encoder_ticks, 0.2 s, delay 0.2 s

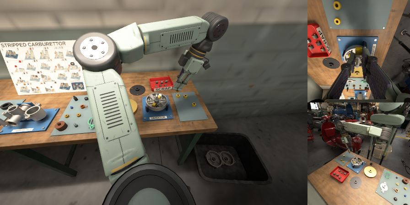R joints -25 119 82 97 65 111 16, 647 -158 158, 0 32 -95, -100 -1 -1, 14. Torso joints 553. Base. Head -5 46. Camera 235 -7 483, 69 -6 -72, -9 -100 0
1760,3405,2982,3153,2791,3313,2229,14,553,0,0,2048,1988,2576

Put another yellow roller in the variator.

1653,3360,2996,3246,2844,3269,2257,11,553,0,0,2048,1988,2576
